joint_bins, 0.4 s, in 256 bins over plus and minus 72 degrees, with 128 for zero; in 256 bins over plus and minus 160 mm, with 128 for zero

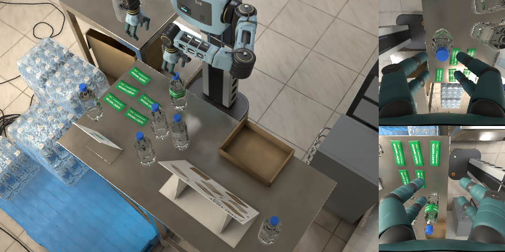R joints 86 58 -64 137 105 -107 -100, 314 -174 342, 0 0 -100, -100 -1 0, 56, tips 19 -36 131, 19 36 131, -19 36 131, -19 -36 131. L joints 101 37 -86 119 -77 95 83, 368 82 326, 0 1 -100, 100 0 0, 44, tips 19 30 131, 19 -30 131, -19 -30 131, -19 30 131. Torso joints 840. Base. Camera 1160 855 1840, -35 -32 -88, -60 80 -5

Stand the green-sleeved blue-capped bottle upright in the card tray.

128 128 128 128 128 128 128 128 128 128 128 128 128 128 128 128 128 128 128 128 122 128 122 130 119 122 129 79 128 125 128 128 132 128 128 132 128 128 124 128 128 128 128 128
